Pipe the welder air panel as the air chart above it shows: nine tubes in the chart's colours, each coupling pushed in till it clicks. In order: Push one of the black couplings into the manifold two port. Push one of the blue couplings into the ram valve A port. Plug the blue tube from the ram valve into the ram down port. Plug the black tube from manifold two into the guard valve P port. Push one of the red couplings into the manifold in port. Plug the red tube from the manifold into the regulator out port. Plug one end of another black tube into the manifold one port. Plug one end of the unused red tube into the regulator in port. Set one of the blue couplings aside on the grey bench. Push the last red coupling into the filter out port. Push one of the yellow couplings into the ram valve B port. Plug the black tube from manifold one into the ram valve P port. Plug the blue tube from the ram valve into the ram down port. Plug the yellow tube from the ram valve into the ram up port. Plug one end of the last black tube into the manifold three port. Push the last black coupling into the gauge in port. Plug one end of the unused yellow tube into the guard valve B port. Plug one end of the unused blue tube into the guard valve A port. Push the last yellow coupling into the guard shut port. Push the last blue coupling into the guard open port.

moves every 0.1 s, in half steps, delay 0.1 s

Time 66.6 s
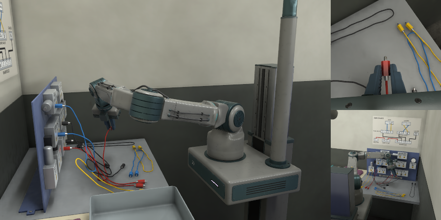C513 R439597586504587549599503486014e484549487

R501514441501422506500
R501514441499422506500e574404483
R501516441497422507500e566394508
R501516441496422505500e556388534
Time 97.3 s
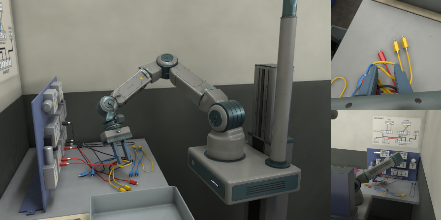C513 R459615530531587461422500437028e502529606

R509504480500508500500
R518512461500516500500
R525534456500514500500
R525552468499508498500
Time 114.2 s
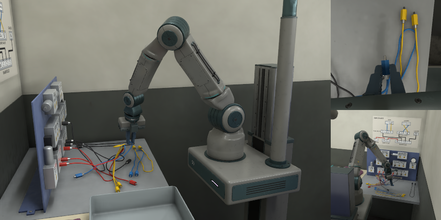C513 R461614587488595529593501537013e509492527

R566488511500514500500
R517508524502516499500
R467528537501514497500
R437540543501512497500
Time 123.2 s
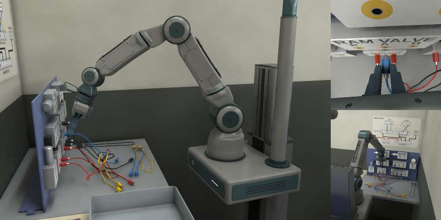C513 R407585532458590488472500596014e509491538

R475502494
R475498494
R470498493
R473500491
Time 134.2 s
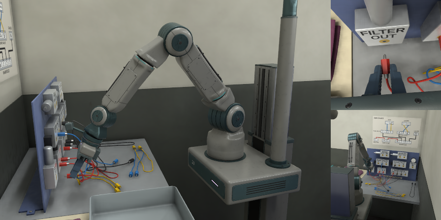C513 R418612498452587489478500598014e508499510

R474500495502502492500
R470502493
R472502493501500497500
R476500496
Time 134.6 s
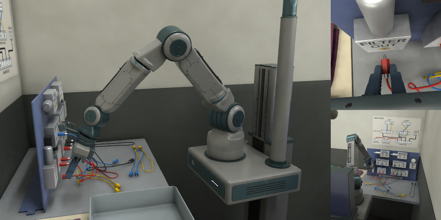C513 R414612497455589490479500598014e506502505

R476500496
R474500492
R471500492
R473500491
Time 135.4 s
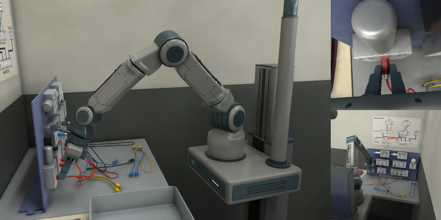C513 R410612496457590491479500598014e503506502

R504498500
R504498500
hold
hold
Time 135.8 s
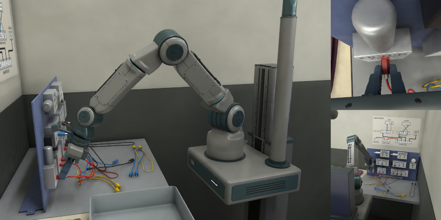C513 R410613496455589490479500598014e504504503

R504498500500500500514
hold
hold
hold
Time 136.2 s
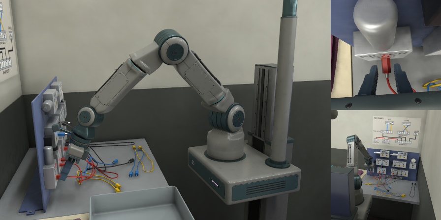C513 R410612496455589491479500598028e504504503

R506488501
R517466504
R536454516500484500500
R554460530500458500500
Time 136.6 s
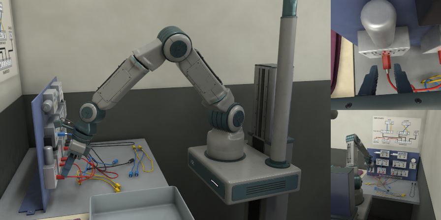C513 R413608496455589490477500597028e507502504

R560474543498440501500e514446621
R561486545498430501500
R560496543498426501500
R561500545498422501500
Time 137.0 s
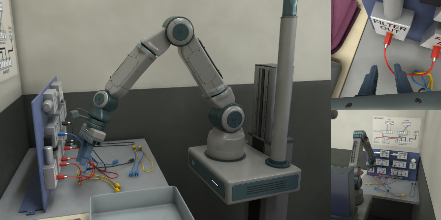C513 R426603505463588471438499578028e510492526

R562502547497420499500
R563502545497418499500
R563502545497418499500e491506539
R563502548497418499500
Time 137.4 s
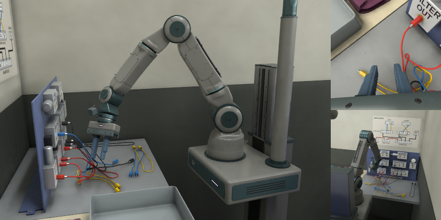C513 R439603514485588455405500530028e510490542

R559502546497424499500
R549502538497440499500
R534502524499458498500
R516500511
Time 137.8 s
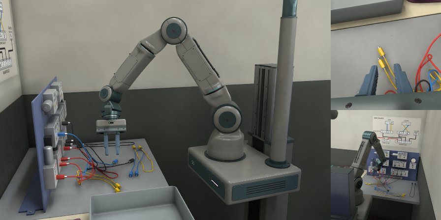C513 R451603523509587451402500482028e508491547

R505500504500494500500
hold
hold
R501520490502500499505
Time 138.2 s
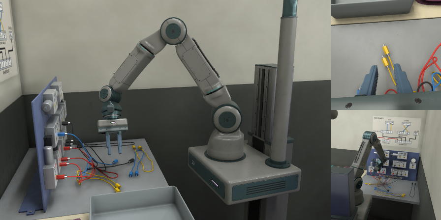C513 R452603524512587452403500476028e508492548

R505542481
R509564469
R512574462
R513574457
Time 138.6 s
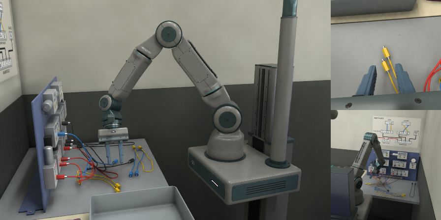C513 R453613519512587453403500476033e504495547

R512570455
R509560461
R507552472e468528489
R505540485
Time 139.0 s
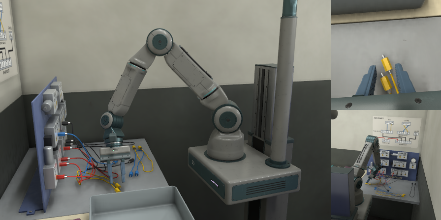C513 R455628510512587453403500475033e495502546

R505530492
R502514496
hold
hold
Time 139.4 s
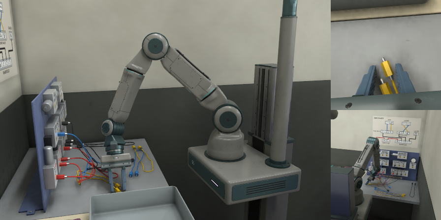C513 R456633508512587452403500476033e491505545

hold
R500500500500498500467
hold
R500500500500500500500
hold
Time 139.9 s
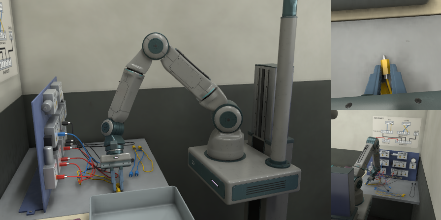C513 R456633508512587453403500475014e491505545

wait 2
R499498503
R497476507500502500500
R493448516500508500500
R488426533500528500500
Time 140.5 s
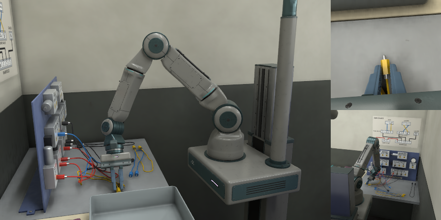C513 R455631509512587452403500476014e492504545

R477414550500552500500
R471410560499566498500
R469410564499572498500
R461414562500574500500
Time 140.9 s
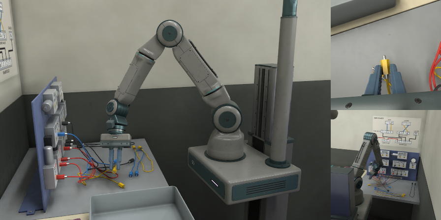C513 R451614519496587451400500509014e506493548

R452416560500572500500
R445418555500570500500
R438420552500568500500
R433422548500566500500
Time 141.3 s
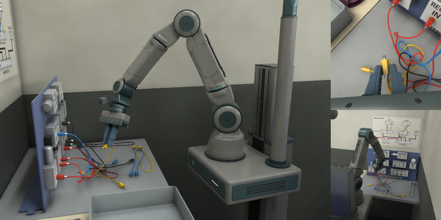C513 R442595532471587460419500559014e522484546

R428426547500566500500
R423430543501564502500
R421442539501562502500
R423490524500546500500
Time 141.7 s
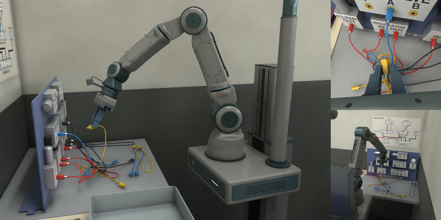C513 R427579542456587478456500590014e526483542

R425538509500526500500
R434552496500512500500
R452538490
R474518492
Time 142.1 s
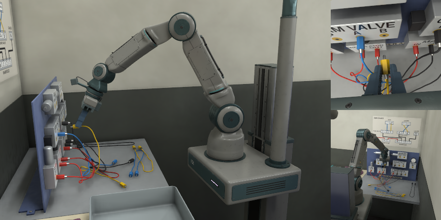C513 R411582545453587489478500597014e514488538

hold
R500500500
hold
hold
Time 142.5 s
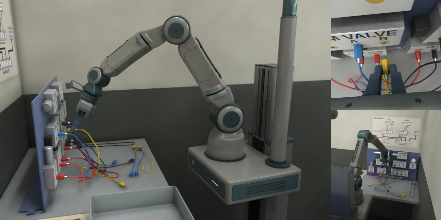C513 R408585544452587489478500598014e511490538

hold
hold
hold
hold
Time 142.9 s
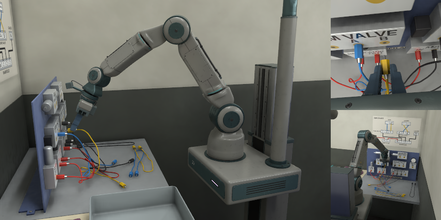C513 R408585544452587489478500598014e511490538

hold
hold
hold
R487500498500504500500
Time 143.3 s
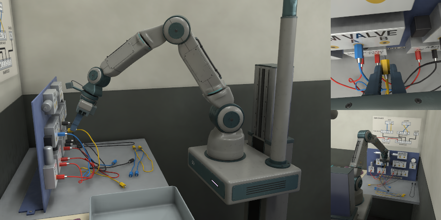C513 R408585544452587489478500598014e511490538

R475498497500508500500
R470500493
R472500493
R476500496499500503500e484512489
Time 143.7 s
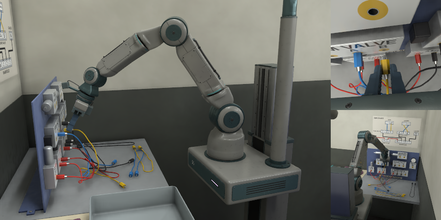C513 R403585543452587491481500598014e508492536

R478500495e484512489
R474500492e484512493
R471500492
R472500493
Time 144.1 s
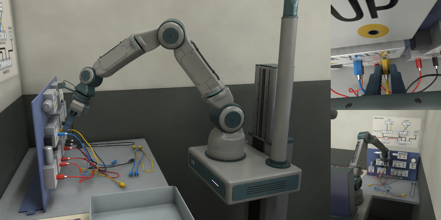C513 R400584543453588491481500598014e505494534

R482500494
R489500497
R497500499
R503500501
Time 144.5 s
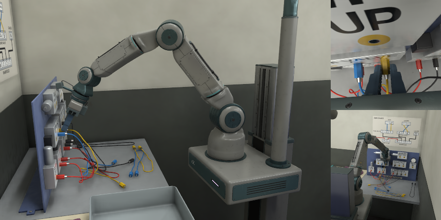C513 R399585543453588491481500598014e504495534

R504500500
R504500500
hold
hold
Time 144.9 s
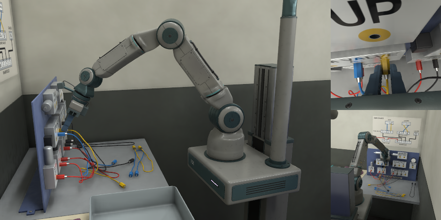C513 R399585542451587491482500598014e505494535

R504500500499500498514
hold
hold
hold
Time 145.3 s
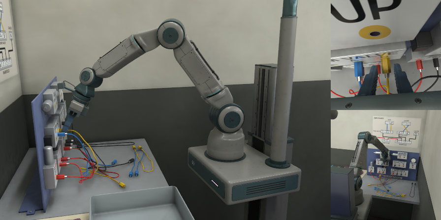C513 R400585542451587490482500598028e505494535

R506488501
R517470504
R530446507
R543428509500502500500
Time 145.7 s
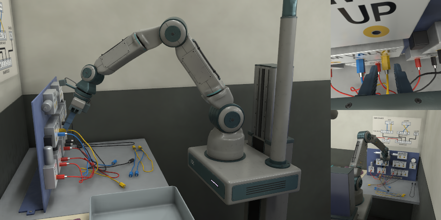C513 R402581543451587490482500598028e508492535

R555434513500514500500
R568460522500534500500
R572498529502554499500
R568534531502568499500
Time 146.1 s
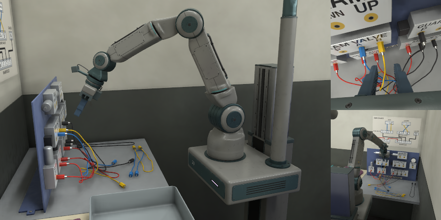C513 R415569547450587499499501600028e522485534

R561558530500574500500
R558568530501574502500
R558568530503574501500
R558566530503576501500e477542387
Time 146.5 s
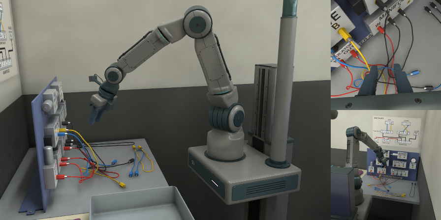C513 R429582553456586524549501587028e527484523

R557566531503576501500e469556385
R558566533503574501500e462564397
R560568533502574499500e457570411
R559566531500574500500
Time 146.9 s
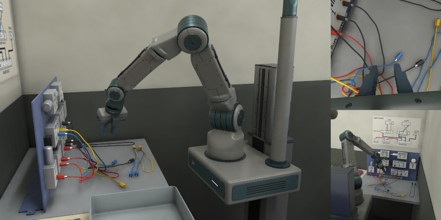C513 R441596560476586545588500548028e521495501

R558566530500574500500
R558566530502572499500
R552560527502564499500
R540546520500550500500
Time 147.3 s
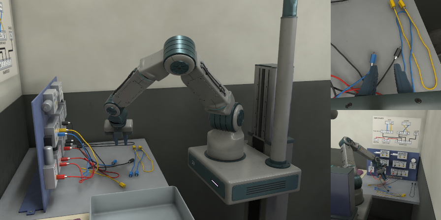C513 R454610566502585552600500496028e510510488

R526528512500532500500
R512512504500514500500
hold
hold
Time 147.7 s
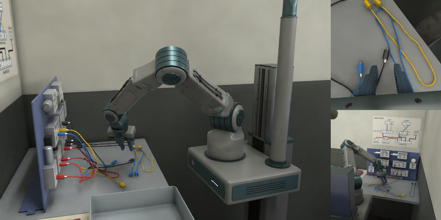C513 R458615568512585551597500475028e504518486

hold
R502516511499498498500
R503534524497498499500
R504550537497496499500
R506556541497496502500
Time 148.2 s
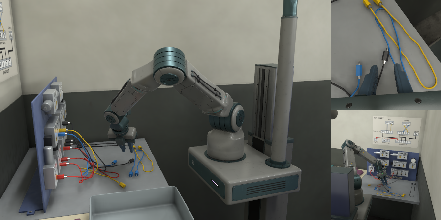C513 R459618570512586550597500476028e501519488

R507552534497496502500
R505544523
R503534512
R501526506
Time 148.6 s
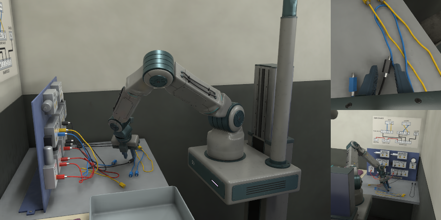C513 R460629577511587549598500479028e493522494

R501514502
hold
hold
R500502500
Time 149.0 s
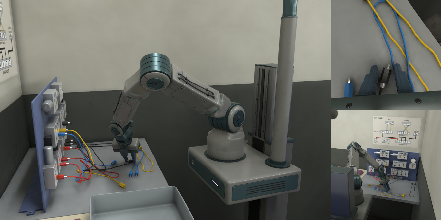C513 R460632578510587549598500479028e491523495

hold
hold
hold
hold
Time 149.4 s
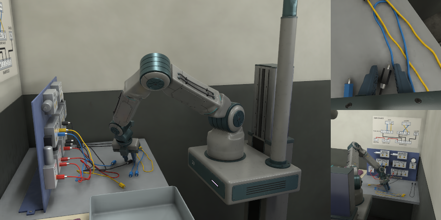C513 R460632578511587549598500479028e491523495

R499502494
R496504486
hold
R499504491
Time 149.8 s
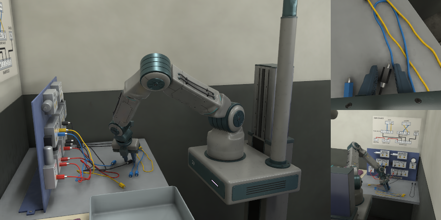C513 R460632577511587549598500479028e492524494

R500504496
hold
hold
hold
R500504496498500501472
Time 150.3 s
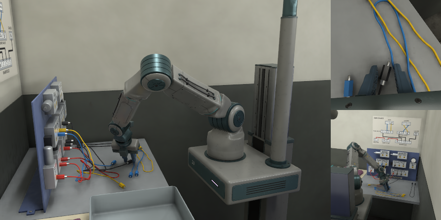C513 R460632577511586549598500479028e492524494

hold
hold
R499504498
hold
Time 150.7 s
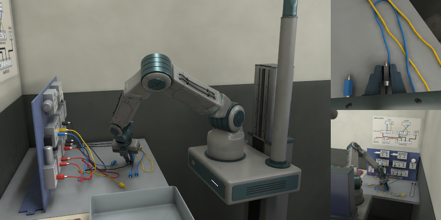C513 R460632576510587549598500479014e492524494

hold
R499500498
R499480498
R497452499
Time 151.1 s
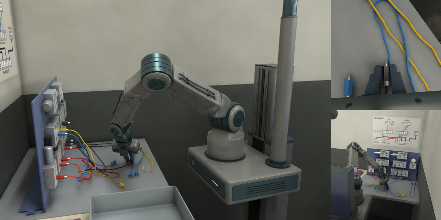C513 R460632576510587549598500479014e492524494

R498422497500496500500
R494406490502490499500
R484404474502474499500
R471410457500456500500
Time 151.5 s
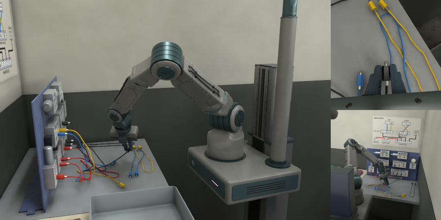C513 R458615574507587549599500485014e500515493

R460424443500438500500
R455438434502428499500
R451446429502424499500
R452446426500424500500
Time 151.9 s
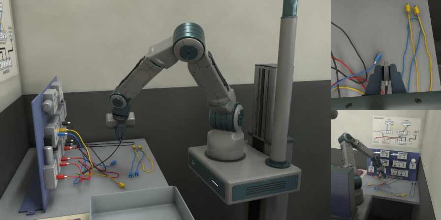C513 R450600562485587547595500531014e518501494

R452446426500422500500
R452446426500422500500
R449448426498422501500
R450448427498424501500
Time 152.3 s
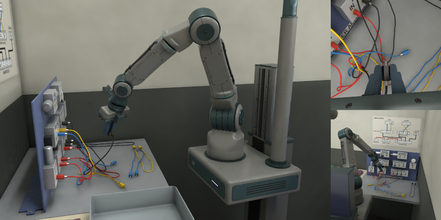C513 R439589546462587532562499578014e530489506

R453448428498424501500
R452448426498422501500
R449452426500422500500
R444466429500428500500
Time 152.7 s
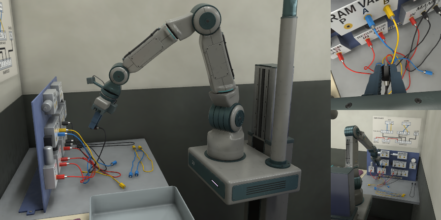C513 R429577531450587505510500600014e534482525

R442510444498450501500
R440550464497474499500
R445556480497490499500
R455540488e446528481
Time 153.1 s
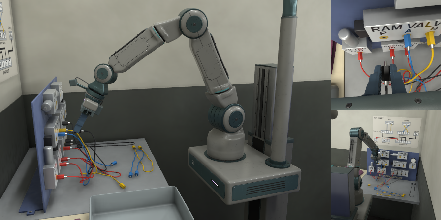C513 R416580520451587489478500598014e523485528

R476520496
R492508498
hold
hold
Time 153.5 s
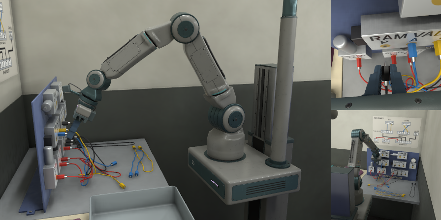C513 R412584519451586489478500597014e516489526

hold
hold
R487502498501496497500
R471504495501490494500
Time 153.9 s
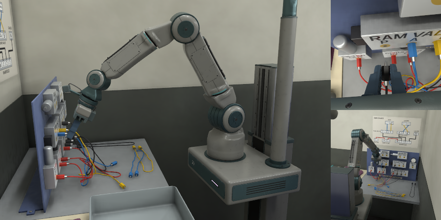C513 R411584519451587489477500597014e516489526

R464506494501492494500
R466502495
R474498492
R475500494
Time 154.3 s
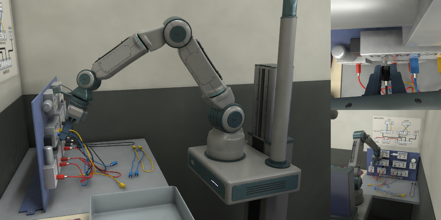C513 R404585518454588487473500596014e509492525

R474502492
R470502493
R472502493
R477502493
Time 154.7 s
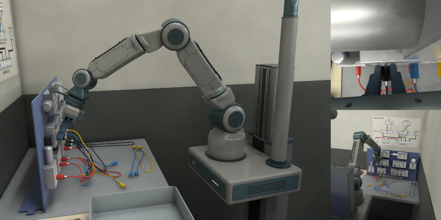C513 R403584518457589488474500597014e507495524

R482502494
R491502496
R496502498
R499502498
